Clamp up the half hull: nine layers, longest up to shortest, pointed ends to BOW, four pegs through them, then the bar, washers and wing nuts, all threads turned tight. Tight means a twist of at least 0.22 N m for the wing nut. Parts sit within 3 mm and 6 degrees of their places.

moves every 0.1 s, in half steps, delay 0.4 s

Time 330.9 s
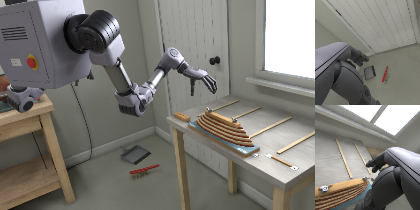C521 R543604548517598495594483472096t515490624i526605625m505603625r484601622l461599605e465590497 L383591619500600501449501414096t515512623i526395624m505394625r484394622l461400604e327587546

hold
hold
hold
hold
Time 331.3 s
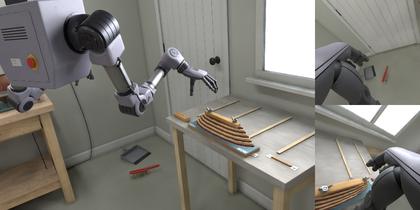C521 R543604548517598495594483472096t515488623i526605624m505606625r484606621l460602603e465590497 L383591619500600501449501414096t515512623i526395624m505394625r484394622l461400604e327587546

hold
hold
hold
hold
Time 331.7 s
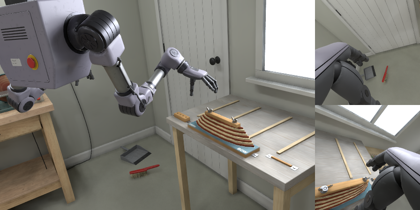C521 R543604548517598495594483472096t515488623i526605624m505606625r484606622l460602603e465590497 L383591619500600501449501414096t515512623i526395624m505394625r484394622l461400604e327587546

hold
